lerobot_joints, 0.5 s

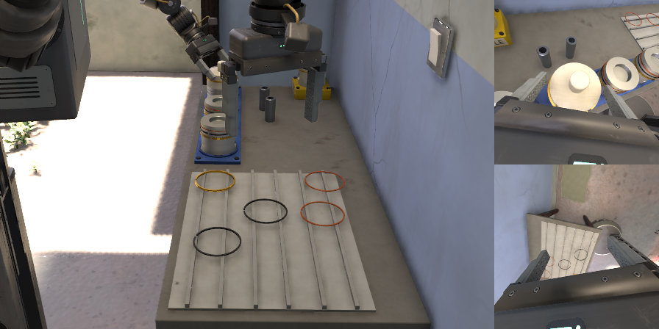R joints 149 52 -136 120 -78 30 -138, 417 -403 409, 0 0 -100, -97 -26 0, 110. L joints 27 81 -51 74 -31 34 -131, 486 602 139, 56 -48 -68, -65 -76 0, 107. Torso joints 830. Base. Camera 257 -1056 700, 17 86 -47, 98 -18 2
{"right_j1.pos": 149.0, "right_j2.pos": 51.9, "right_j3.pos": -136.3, "right_j4.pos": 120.4, "right_j5.pos": -77.7, "right_j6.pos": 30.2, "right_j7.pos": -137.7, "right_grip.pos": 100, "left_j1.pos": 26.8, "left_j2.pos": 80.8, "left_j3.pos": -50.7, "left_j4.pos": 74.0, "left_j5.pos": -31.5, "left_j6.pos": 33.8, "left_j7.pos": -131.2, "left_grip.pos": 97, "t1.pos": 829.5, "forward.pos": 0.0, "left.pos": 0.0, "turn_left.pos": 0.0}

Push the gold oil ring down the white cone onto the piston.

{"right_j1.pos": 149.1, "right_j2.pos": 52.0, "right_j3.pos": -136.2, "right_j4.pos": 120.5, "right_j5.pos": -77.7, "right_j6.pos": 30.2, "right_j7.pos": -137.6, "right_grip.pos": 100, "left_j1.pos": 22.8, "left_j2.pos": 82.3, "left_j3.pos": -49.2, "left_j4.pos": 76.9, "left_j5.pos": -25.3, "left_j6.pos": 32.6, "left_j7.pos": -126.0, "left_grip.pos": 87, "t1.pos": 829.5, "forward.pos": 0.0, "left.pos": 0.0, "turn_left.pos": 0.0}
